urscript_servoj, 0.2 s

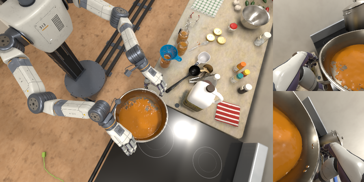R joints 78 26 -54 58 26 -67 15, 816 -306 140, 24 -38 -89, 97 8 22, 79, tips 15 1 126, 21 97 126, 4 94 127, -12 91 122, -27 92 108. L joints 80 8 -61 57 38 -62 54, 796 -1 138, 24 -24 -94, -97 -7 -23, 72, tips 15 -6 125, 21 -98 125, 3 -88 126, -12 -88 122, -27 -89 109. Torso joints 673. Base. Camera 865 -279 918, -18 27 -95, 84 53 0
servoj([1.3618, 0.4480, -0.9457, 1.0054, 0.4608, -1.1772, 0.2680]) # right
rq_move(45) # right
set_thumb([0.015, 0.001, 0.126]) # right
set_index([0.021, 0.097, 0.126]) # right
set_middle([0.004, 0.094, 0.127]) # right
set_ring([-0.012, 0.091, 0.122]) # right
set_little([-0.027, 0.092, 0.108]) # right
servoj([1.3973, 0.1377, -1.0661, 0.9957, 0.6551, -1.0826, 0.9404]) # left
rq_move(63) # left
set_thumb([0.015, -0.006, 0.125]) # left
set_index([0.021, -0.098, 0.125]) # left
set_middle([0.003, -0.088, 0.126]) # left
set_ring([-0.012, -0.088, 0.122]) # left
set_little([-0.027, -0.089, 0.109]) # left
set_torso([0.673])
set_base([0.000, 0.000, 0.0000])

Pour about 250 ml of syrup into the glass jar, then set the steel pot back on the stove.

servoj([1.3644, 0.4469, -0.9477, 1.0172, 0.4539, -1.1895, 0.2769]) # right
rq_move(84) # right
set_thumb([0.017, 0.038, 0.125]) # right
set_index([0.019, 0.065, 0.126]) # right
set_middle([0.006, 0.079, 0.126]) # right
servoj([1.3977, 0.1449, -1.0652, 1.0106, 0.6531, -1.0901, 0.9459]) # left
rq_move(103) # left
set_thumb([0.018, -0.041, 0.122]) # left
set_index([0.020, -0.063, 0.125]) # left
set_middle([0.005, -0.074, 0.123]) # left
set_little([-0.028, -0.090, 0.109]) # left
set_base([0.000, 0.000, -0.0007])
